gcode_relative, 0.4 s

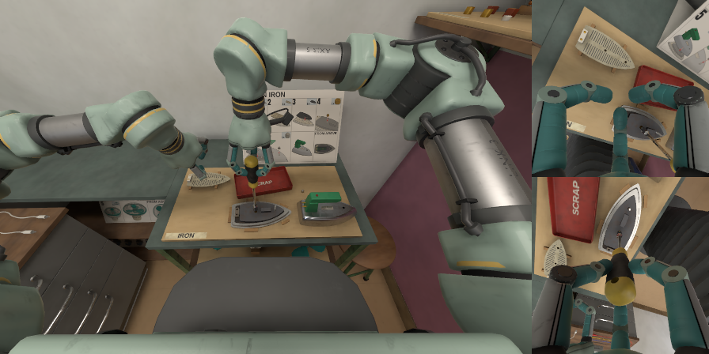R 420 33 241, -2 1 -100, -100 6 2, 25, tips 0 -19 145, 17 10 145, -19 11 146. L 486 199 196, 48 -2 -88, 77 -47 43, 23, tips 0 20 132, 17 -9 132, -17 -10 132. Base. Camera 105 1 560, 67 0 -75, 0 -100 0

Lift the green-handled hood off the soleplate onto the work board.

T1 G91 G1 X0.6 Y-0.7 Z-5.0 A0.0 B0.0 C0.0 S10.3
T2 G91 G1 X0.0 Y0.0 Z0.0 A0.0 B0.0 C0.0 S22.8
